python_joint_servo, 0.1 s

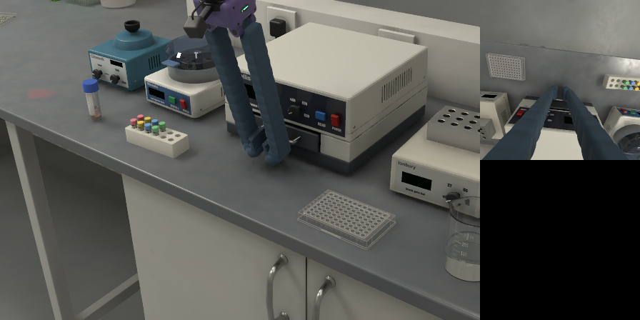R joints 49 66 62 2 35 -5, 708 -766 45, 20 -21 -96, 71 70 0, 17. Torso joints 365. Camera -329 -662 621, 86 -5 -50, -9 -100 -5
arm.servo_j([0.853, 1.155, 1.086, 0.028, 0.608, -0.083])
arm.gripper.move(0.017)
torso.move(0.365)

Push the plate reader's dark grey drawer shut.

arm.servo_j([0.854, 1.122, 1.149, 0.032, 0.571, -0.088])
arm.gripper.move(0.021)
